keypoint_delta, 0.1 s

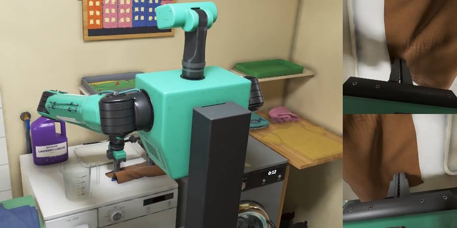R -59 978 1749, -1 100 -1, -48 0 88, 2. L -207 978 1668, -1 100 1, 47 1 -88, 3. Base. Camera 991, 2 38 93, 100 -5 0

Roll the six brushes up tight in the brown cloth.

R498502502503500496498500504 L497501505503500496498500504
